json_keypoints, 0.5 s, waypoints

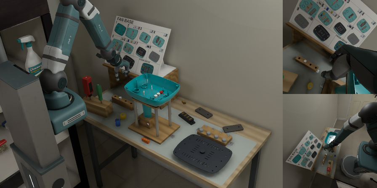R 525 120 257, -4 15 -99, 100 -1 -4, 28, tips 15 17 124, 15 76 126, 7 43 74. Base. Camera -513 -1163 1194, 57 62 -54, 70 -71 -7
{"arm": {"points": [529.1, 101.4, 375.9, 500.7, 119.6, 258.3, 548.3, 119.4, 256.4], "thumb": [15.1, 17.2, 124.4], "index": [15.3, 76.2, 125.8], "middle": [6.5, 43.4, 73.7]}, "base": [0.0, 0.0, 0.000]}

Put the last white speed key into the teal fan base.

{"arm": {"points": [556.3, 186.8, 250.3, 522.4, 198.4, 133.4, 569.4, 205.4, 130.1], "thumb": [15.2, 17.0, 124.4], "index": [15.3, 76.3, 125.8], "middle": [6.5, 43.4, 73.8]}}
